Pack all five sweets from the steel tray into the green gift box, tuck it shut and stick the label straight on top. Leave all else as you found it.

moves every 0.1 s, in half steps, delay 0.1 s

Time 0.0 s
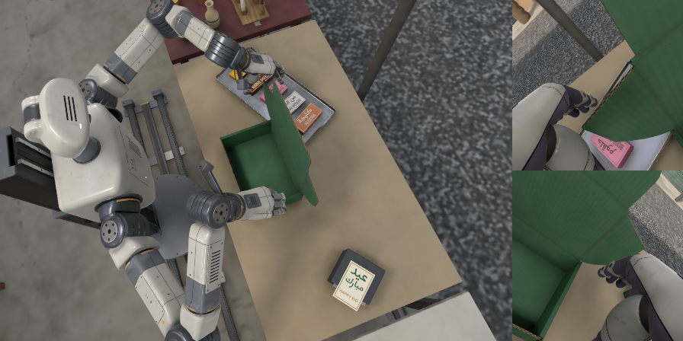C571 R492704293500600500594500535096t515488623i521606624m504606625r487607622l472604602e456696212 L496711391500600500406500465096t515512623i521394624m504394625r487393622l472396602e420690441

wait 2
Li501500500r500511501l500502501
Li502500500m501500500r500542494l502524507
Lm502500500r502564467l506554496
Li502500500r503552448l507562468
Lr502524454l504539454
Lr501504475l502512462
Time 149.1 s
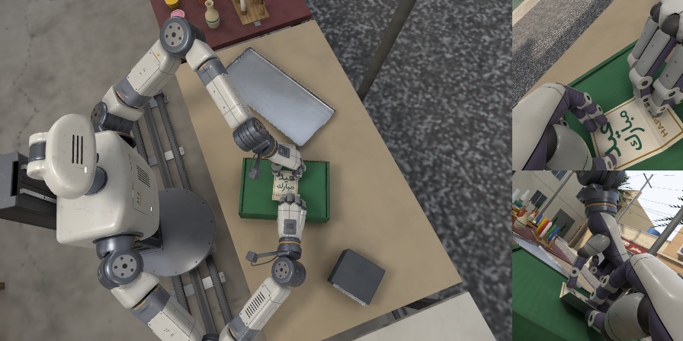C571 R512731303505571571504429570000t514540624i521551625m505551623r488551621l473550610e459737194 L513733322500599487400501507034t515478624i524429625m506429625r490460566l479461559e443667397

R500498504t501500500i500501500m500501500r500499500
R500494507t500498500i500502500m500503500r500502500l500502500 L500504496
R499492510t500496500i500504500m500505500r500505500l500505500
R499492510t500490500i500514501m500510501r500513500l500512500 Lm500498501
R500494507t501488500i500512500m500509501r500512501l499514500
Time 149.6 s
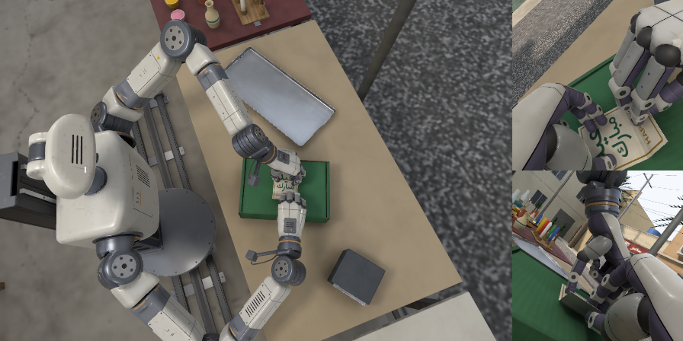C571 R512730304505571571504429571000t514539624i521553625m505554623r488552621l473551610e460737195 L513733319500599487400501507034t515478624i524429625m506430625r490460566l479461559e444667396

R502498503t502488501i500508500m499507502l500509500 Lt500499500
R501500502t502491501m499504501l500507500 Lm501497501
Rt502494501r500502500
Rr500501500
Rt502498500 Lm500497502
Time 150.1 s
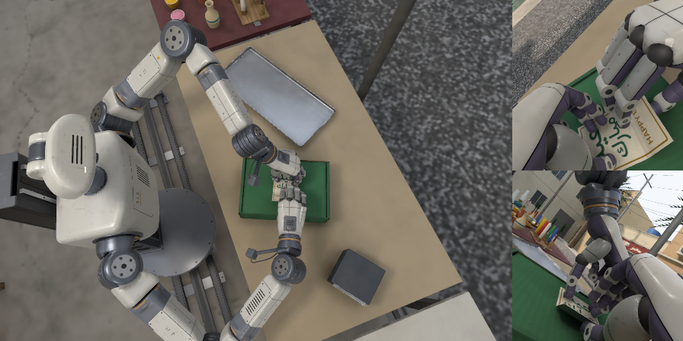C571 R512729305505571571504429570024t514525624i521564625m504564625r488565622l473567610e460736195 L513733319500599487400501507034t515478624i524429625m507429625r490460566l479461559e444667396

hold
R502502499t503499500
R500502496t503500501 Lm500496502
R500500493
R498500489t502500501
R500500486
R500498481t502499500
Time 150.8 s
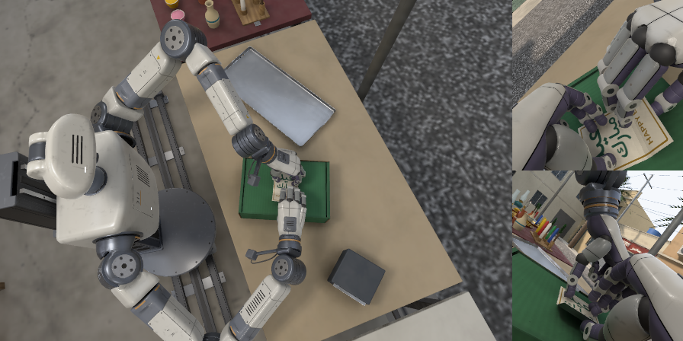C571 R512729304505571571504429570022t515528625i521564625m504565625r488565622l473567610e460737195 L513733319500599486400501507034t515478624i524429625m506429625r490460566l479461559e444667396

R500498474 Lm501495501
R499496468
R497498469t500499500 Lm500496501
R498500475t499501500
R500502481t498502500 L501504502
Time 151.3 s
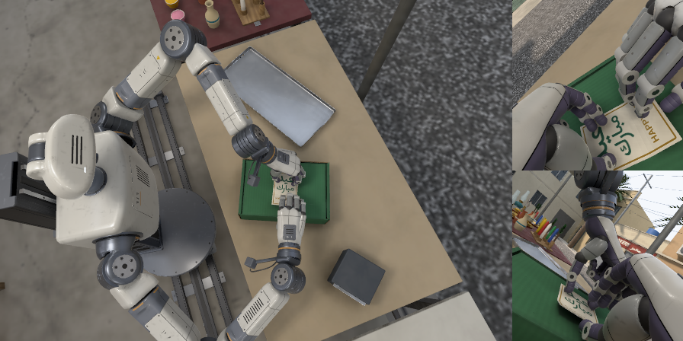C571 R512729298505571571504429570023t517526625i521564625m504565625r488565622l473567610e456736191 L513733319500599487400501507034t515478624i524429625m507428625r490460566l479461559e444667396

R501502487
hold
Rt500501500
R502500499
hold
hold
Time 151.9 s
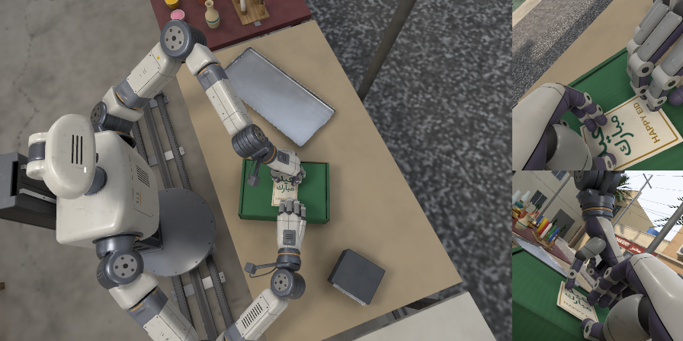C571 R512729296505571571504429570020t515529625i521564625m504565625r488565622l473567610e455736190 L513733319500599486400501507034t515478624i524429625m507428625r490460566l479461559e444667396

R500492481t500488500i500512500m500512500r500511500l500511500 Lm500497502
R498480459t500479500i500521500m500520500r500521500l499521500 L501504502
R496460437m500519500e471472466 L502504492506500501500
R495444425l500511499e470462464 L505504478514498500500m499497501
R496434418e473460468 L506504461519498500500
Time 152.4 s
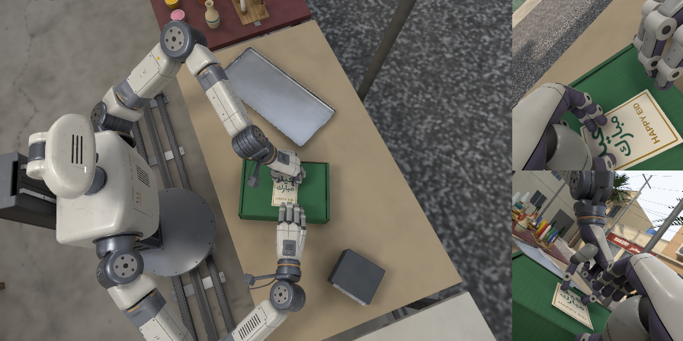C571 R511722285505571571504429570060t515509625i521585626m504584625r488585622l472588610e451731185 L513733317500600490400501507034t515477624i524429625m506428626r490460566l479461559e445666392

R495436421e473466472 L505504447521500499500
R496448437e480472479 L502504442514500500500
R497462457 L497504443t501501500m501499501
R500482477 L493506448
R502494492 L488506455m501500500
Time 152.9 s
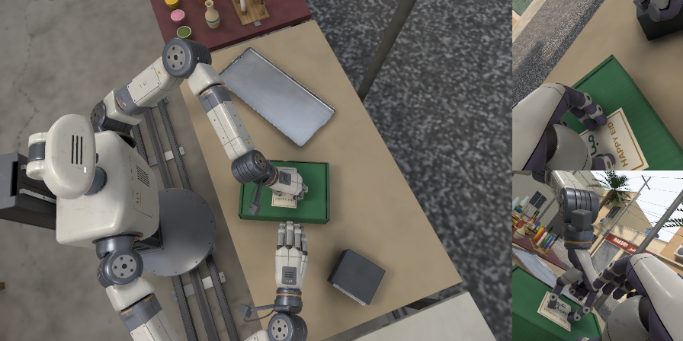C571 R510710271505571571504429570062t515508624i521585625m504585625r488586622l473588609e446726180 L514732306501600500400500506035t514478624i524429625m506427626r490460566l479461559e448664379

L483506480m501500500
L479506508t502501500i499500500m501501500
L486506537
L496506554m500502500e486496545
L504506563e483496548
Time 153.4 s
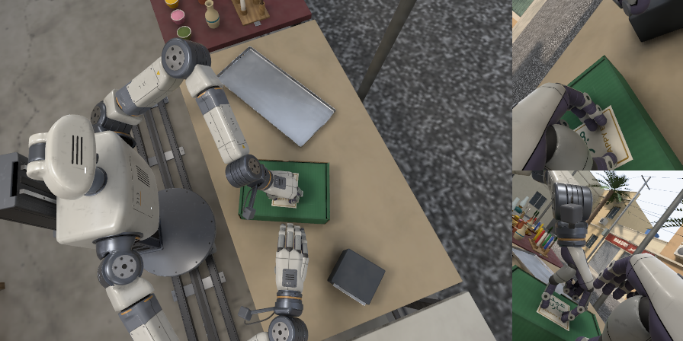C571 R510710270505571571504429570062t515508624i521585625m504585625r488586622l473588609e446725180 L510733307501600500400501507035t517478624i523429625m507428626r490460566l479461559e447663381

L504506563t499501501
L503504562m499500500
L503504562t498500500
L505504556t497500500i501500500
L505500549
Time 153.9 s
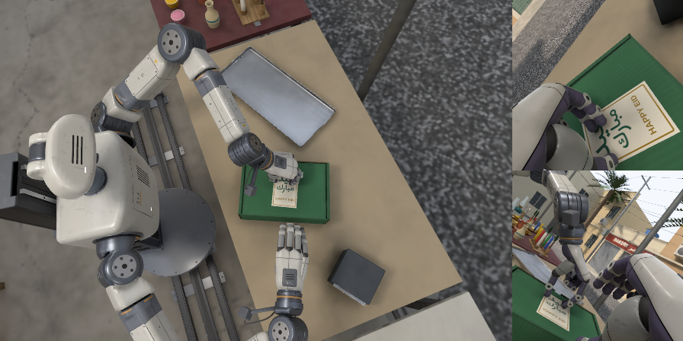C571 R510710271505571571504429570062t515508624i521585625m504585625r488586622l473588609e446725180 L511733322500600500400500506035t516478625i523429625m506428626r490460566l479461559e444664392

L504482536497500499500
L503460527493500500500t499506500i500494500m500494499e477492531
L502434534488500500500t500517500i500482500m500483500e468488539
L506420551487500501500t501518500i500482500m500482500e463494550
L510416569487500501500e459502559
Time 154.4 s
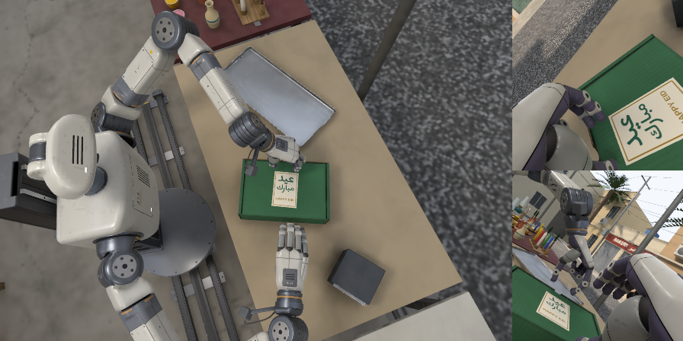C571 R510710270505570571504429570062t515508624i521585625m504585625r488586622l473588609e446725180 L512722331500600493400500506062t514492625i524414626m506414626r490460566l479461559e437663402

L511418578488500500500e461506558
L511422578489500502500e464506551
L510428572489500502500e469506541
L509442556491500501500
L506460539
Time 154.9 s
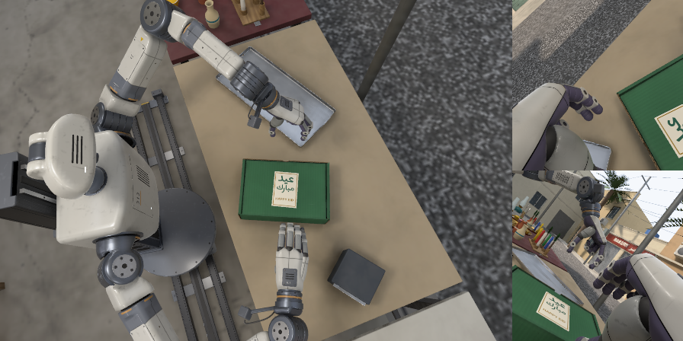C571 R510710271505571571504429570062t515508624i521585625m504585625r488586622l473588609e446725180 L515703348499599484400500506073t515497625i524410625m506410626r490460566l479461559e429664413

L503480519
L502492506500500500500
hold
hold
hold
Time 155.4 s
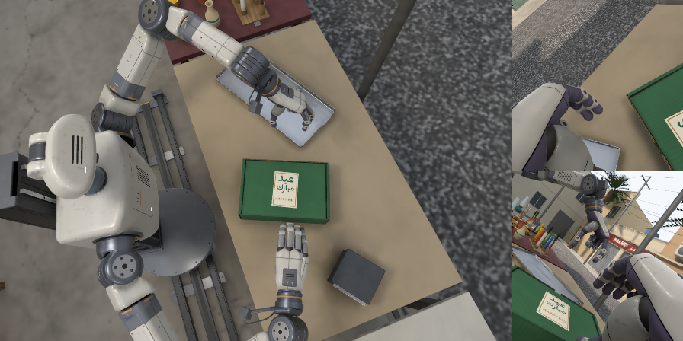C571 R510710271505571571504429570062t515508624i521585625m504585625r488586622l473588609e446725180 L515701351499599483400500506073t515497625i524410625m506410626r490460566l479461559e428665414

hold
hold
hold
hold
hold
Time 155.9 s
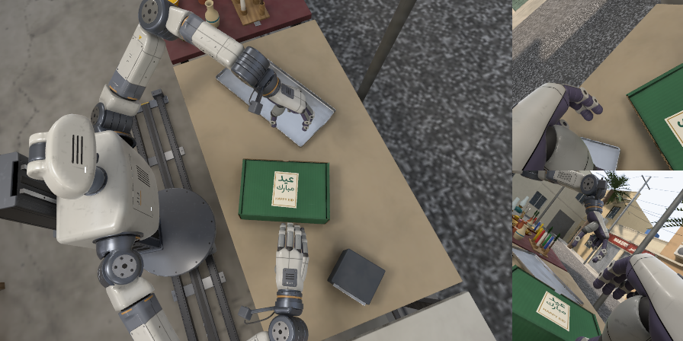C571 R510710271505571571504429570062t515508624i521585625m504585625r488586622l473588609e446725180 L515701351499599483400500506073t515497625i524410625m506410626r490460566l479461559e428665414

done
